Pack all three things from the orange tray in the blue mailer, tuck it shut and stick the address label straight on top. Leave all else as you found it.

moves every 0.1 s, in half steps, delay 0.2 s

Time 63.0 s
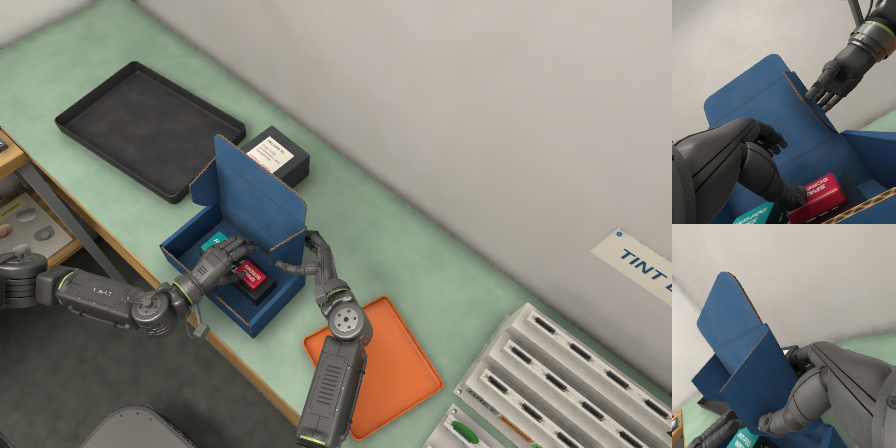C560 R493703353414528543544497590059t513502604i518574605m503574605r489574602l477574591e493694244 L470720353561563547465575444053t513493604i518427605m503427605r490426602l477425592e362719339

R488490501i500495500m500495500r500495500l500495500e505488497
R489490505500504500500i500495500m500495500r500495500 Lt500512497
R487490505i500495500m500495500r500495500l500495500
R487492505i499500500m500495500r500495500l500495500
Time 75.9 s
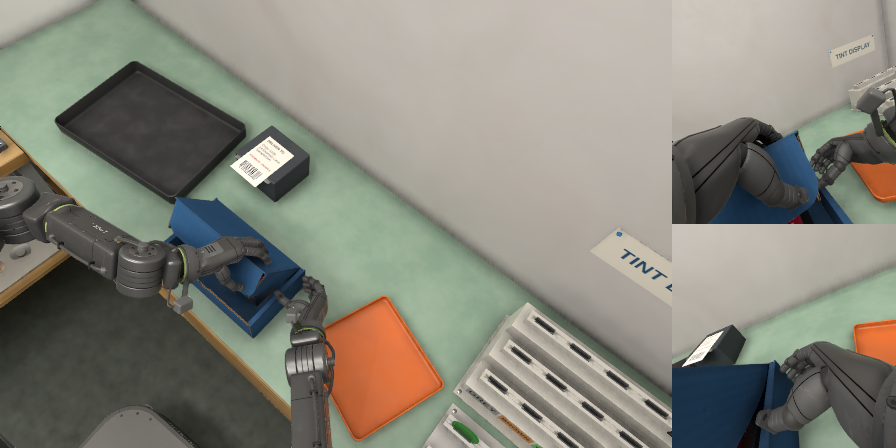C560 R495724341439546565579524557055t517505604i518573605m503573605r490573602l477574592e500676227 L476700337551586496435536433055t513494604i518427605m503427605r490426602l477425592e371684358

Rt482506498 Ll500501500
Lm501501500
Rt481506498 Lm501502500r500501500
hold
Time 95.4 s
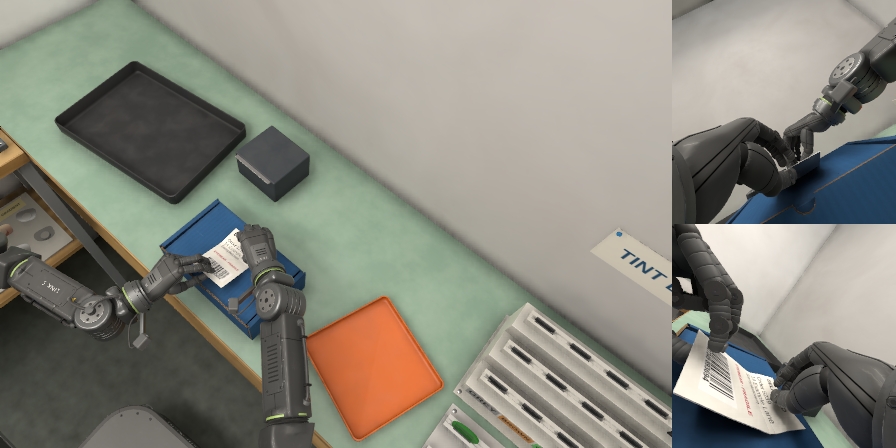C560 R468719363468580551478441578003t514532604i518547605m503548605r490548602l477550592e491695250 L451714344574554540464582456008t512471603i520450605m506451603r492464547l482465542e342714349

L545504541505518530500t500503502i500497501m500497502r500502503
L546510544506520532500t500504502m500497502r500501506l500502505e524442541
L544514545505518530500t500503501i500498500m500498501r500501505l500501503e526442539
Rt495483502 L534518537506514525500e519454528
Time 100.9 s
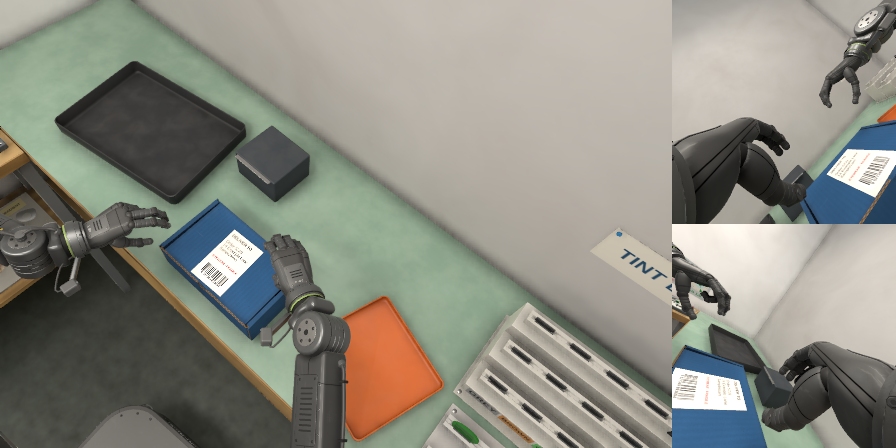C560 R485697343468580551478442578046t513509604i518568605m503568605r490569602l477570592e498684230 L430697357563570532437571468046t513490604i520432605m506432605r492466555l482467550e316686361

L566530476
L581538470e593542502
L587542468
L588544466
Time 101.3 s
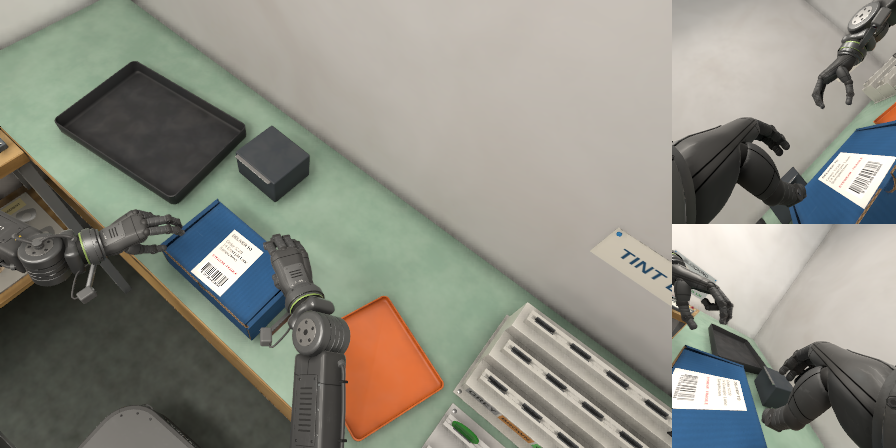C560 R485697343468580551478442578046t513509604i518568605m503568605r490569602l477570592e498684230 L437701354563570532437571468046t513490604i520432605m506432605r492466555l482467550e323690362

L585544469
L571544472
L556542478
L535542483
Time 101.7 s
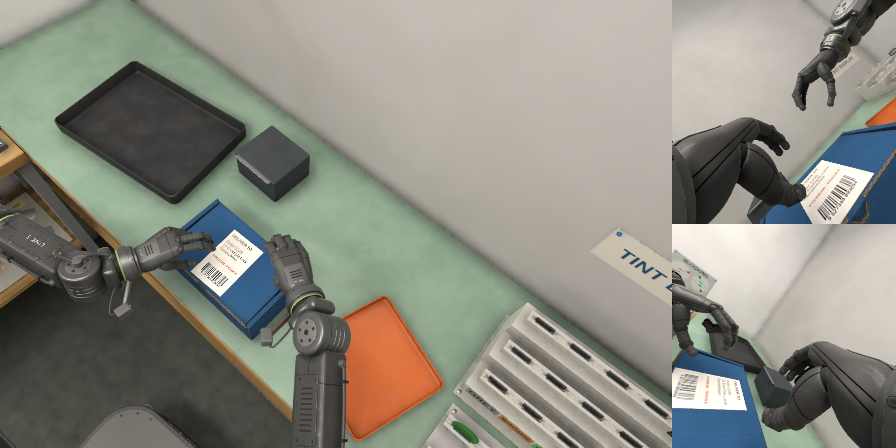C560 R485697343468580551478442578046t513509604i518568605m503568605r490569602l477570592e498684230 L450707350563571532437571468046t513490604i520432605m506432605r492466555l482467550e338697361

L518538489e519520487
L507532494
L502526500
L498518499
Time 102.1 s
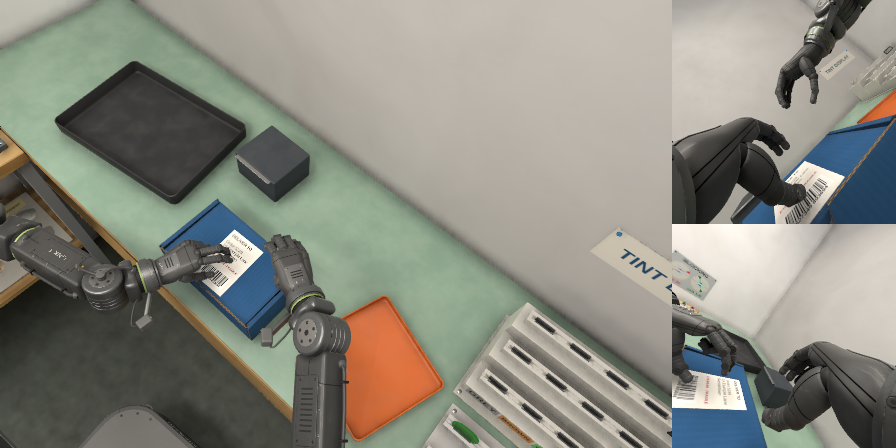C560 R485697343468580551478442578046t513509604i518568605m503568605r490569602l477570592e498684230 L457714348563570532437571468046t513490604i520432605m506432605r492466555l482467550e345702358

L498512500
L500504500
L501492504t500507501
L506480507t500508501
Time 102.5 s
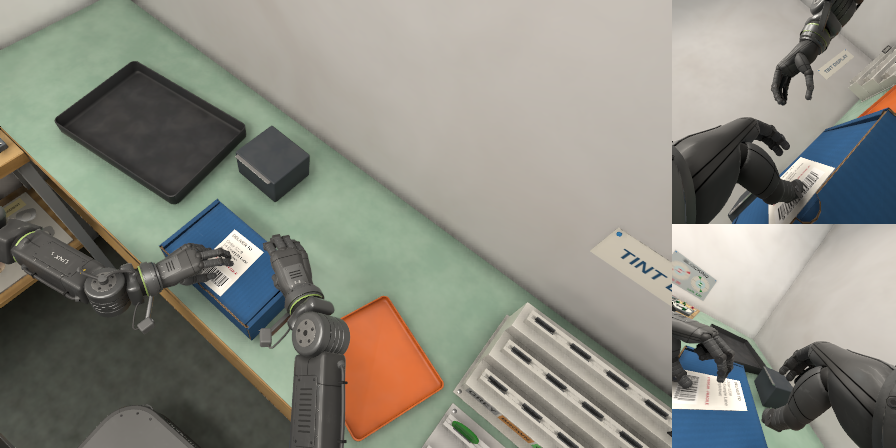C560 R485697343468580551478442578046t513509604i518568605m503568605r490569602l477570592e498684230 L457716347563570532437571468040t513485604i520432605m506432605r492466555l482467550e345703357

L512472514t500509501
L523474527
L532482539t500501500e523478509
L532498539t500497499
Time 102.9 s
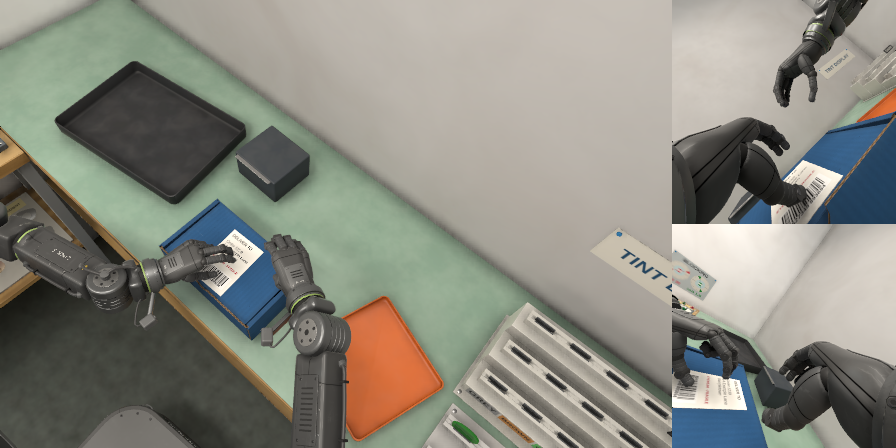C560 R486698343468580551478442578046t513509604i518568605m503568605r490569602l477570592e498684230 L459714349563571532437571468048t513492605i520432605m506432605r492466555l482467550e346702357

L524514531
L513524518t500498500
L504524509
L501518504
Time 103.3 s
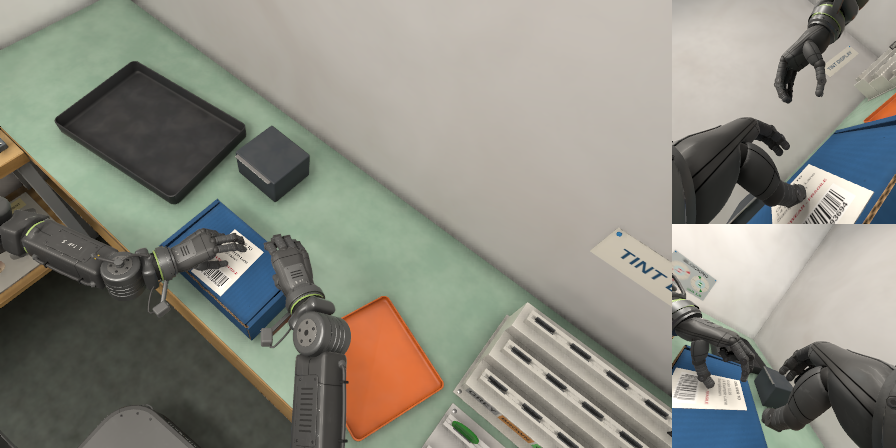C560 R485697343468580551478442578046t513509604i518568605m503568605r490569602l477570592e498684230 L464714354563571532437571468046t513490604i520432605m506432605r492466555l482467550e349700358

L501514504
L506508507t499505500
L508504508t499507500
L506496509t499509500
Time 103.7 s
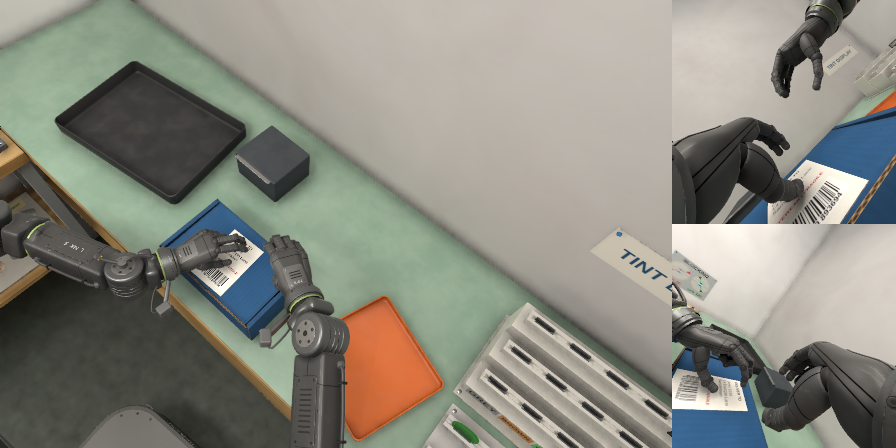C560 R485697343468580551478442578046t513509604i518568605m503568605r490569602l477570592e498684230 L464716355563570532437571468040t513484604i520432605m506432605r492466555l482467550e349701357

L503490505t499510500
L499480502t498510500
L494472499t498509500
L481460498
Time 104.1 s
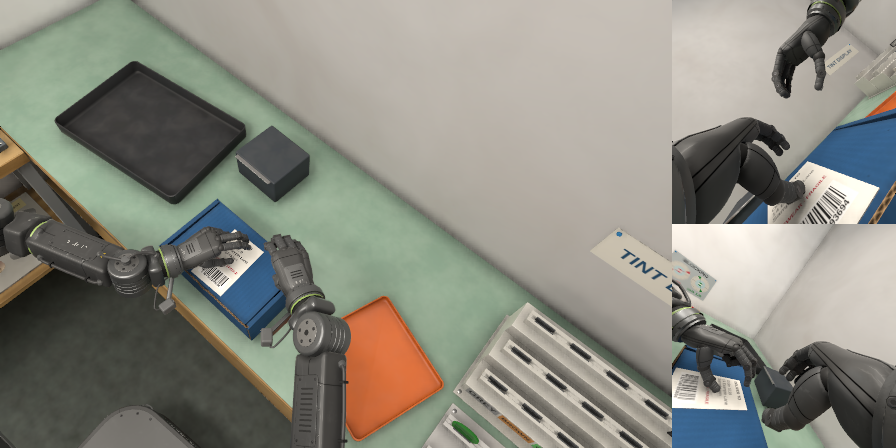C560 R485697343468580551478442578046t513509604i518568605m503568605r490569602l477570592e498684230 L465715356563571532437571468044t514488604i520432605m506432605r492466555l482467550e350701358

L465452498t500499500e476470520
L440448498t500496500
L416448502t500495500
L395452501
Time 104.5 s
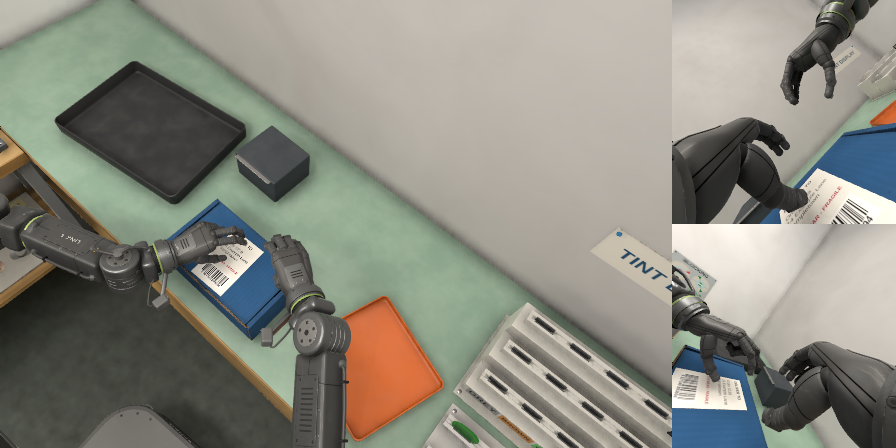C560 R485697343468580551478442578046t513509604i518568605m503568605r490569602l477570592e498684230 L463710356563570532437571468050t512494604i520432605m506432605r492466555l482467550e349698359

L379456503
L375460502e382460506
L381464500e383454502
L397470500
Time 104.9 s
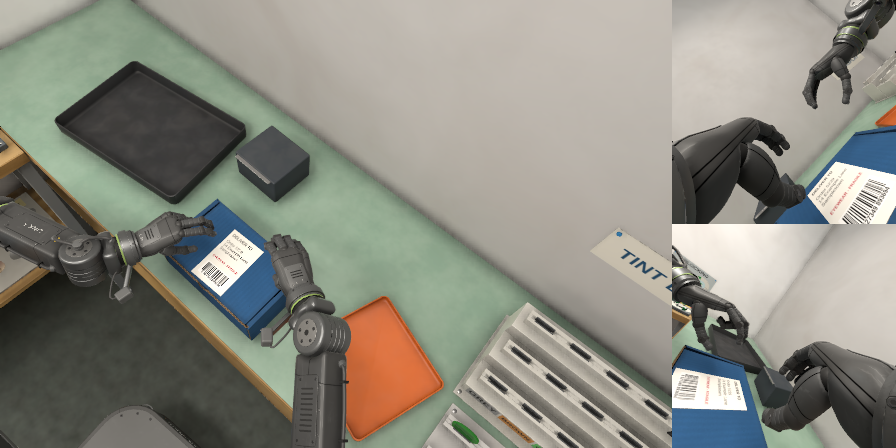C560 R485697343468580551478442578046t513509604i518568605m503568605r490569602l477570592e498684230 L450703356563570532437571468046t512491604i520432605m506432605r492466555l482467550e336693362

L418476500
L446484499
hold
hold
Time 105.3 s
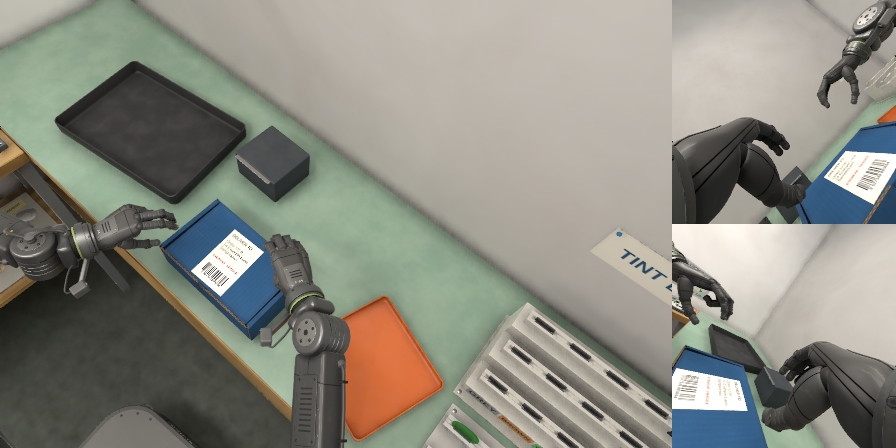C560 R485697343468580551478442578046t513509604i518568605m503568605r490569602l477570592e498684230 L433698357563570532437571468046t512490604i520432605m506432605r492466555l482467550e319687362

hold
hold
hold
hold
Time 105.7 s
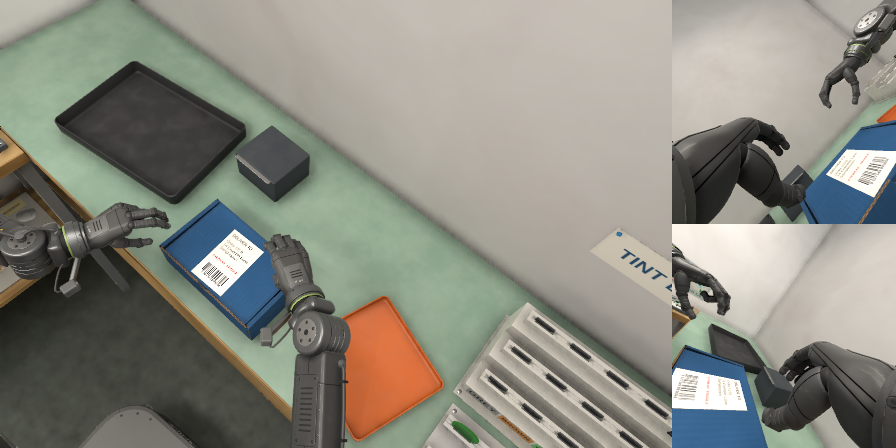C560 R485697343468580551478442578046t513509604i518568605m503568605r490569602l477570592e498684230 L430697356563570532437571468046t512490604i520432605m506432605r492466555l482467550e316685361

hold
hold
hold
hold
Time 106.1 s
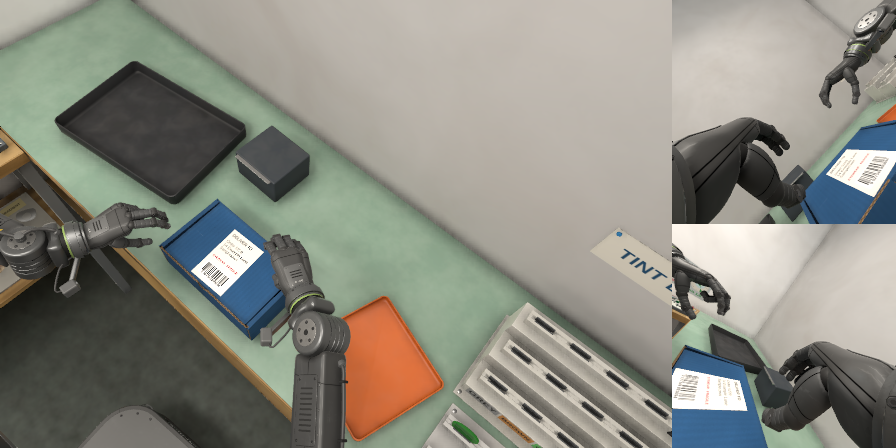C560 R485697343468580551478442578046t513509604i518568605m503568605r490569602l477570592e498684230 L429697356563570532437571468046t512490604i520432605m506432605r492466555l482467550e316685361

hold
hold
hold
hold
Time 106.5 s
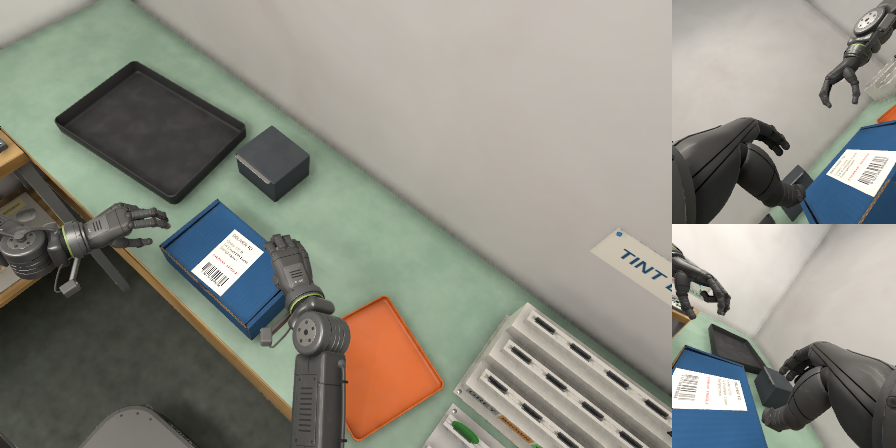C560 R485697343468580551478442578046t513509604i518568605m503568605r490569602l477570592e498684230 L429697356563570532437571468046t512490604i520432605m506432605r492466555l482467550e316685361

done
